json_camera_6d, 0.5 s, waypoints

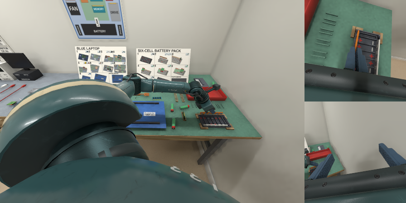R 479 76 -2, 53 -48 70, 83 12 -55, 110. L 348 54 588, 69 55 48, -2 67 -74, 4. Base. Head 53 42. Camera 489, 0 -74 -67
{"right": {"position": [0.479, 0.076, -0.002], "rotation": [-0.180, -0.867, -0.465, 0.829, 0.121, -0.547], "gripper": 0.110}, "left": {"position": [0.348, 0.054, 0.588], "rotation": [0.728, -0.498, -0.471, -0.022, 0.670, -0.742], "gripper": 0.004}, "base": [0.000, 0.000, 0.000], "head": [0.926, 0.738]}

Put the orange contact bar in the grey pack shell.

{"right": {"position": [0.479, 0.076, -0.002], "rotation": [-0.180, -0.867, -0.465, 0.829, 0.121, -0.546], "gripper": 0.110}, "left": {"position": [0.348, 0.058, 0.592], "rotation": [0.728, -0.499, -0.470, -0.020, 0.670, -0.742], "gripper": 0.000}, "base": [0.000, 0.000, 0.000], "head": [0.924, 0.738]}
